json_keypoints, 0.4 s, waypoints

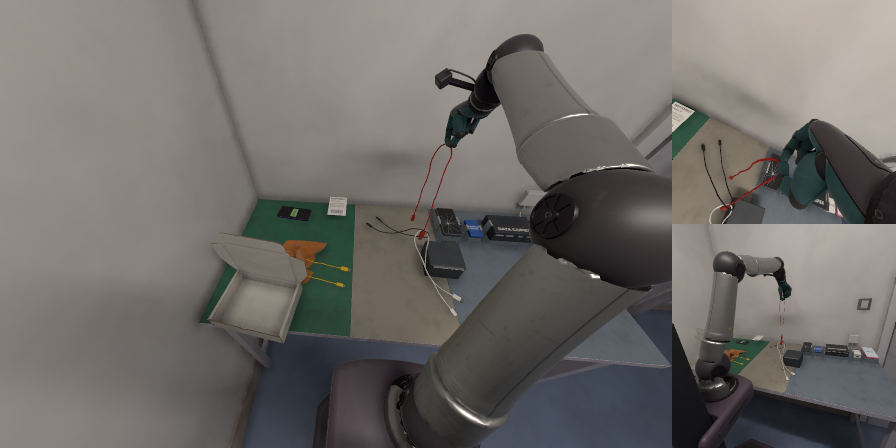R 624 -89 426, -4 4 -100, 99 -11 -4, 0, tips 17 38 107, 19 49 108, 7 45 63, -10 43 56, -22 42 51. Base. Camera 22 161 729, 68 7 -73, 10 -100 0
{"arm": {"points": [628.5, -93.6, 546.2, 614.3, -87.7, 426.8, 634.1, -89.9, 426.0], "thumb": [17.4, 38.0, 106.8], "index": [19.5, 49.0, 107.8], "middle": [6.7, 45.1, 62.6], "ring": [-10.0, 42.8, 56.0], "little": [-21.8, 41.5, 51.2]}, "base": [0.0, 0.0, 0.000]}

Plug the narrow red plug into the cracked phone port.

{"arm": {"points": [502.1, -23.5, 546.2, 488.1, -17.8, 426.7, 508.0, -19.9, 426.0], "thumb": [21.5, 63.6, 87.4], "index": [24.9, 27.1, 87.5], "middle": [6.6, 44.4, 63.3], "ring": [-10.3, 42.4, 56.3], "little": [-21.1, 40.8, 51.4]}, "base": [-0.1, 0.1, 0.000]}
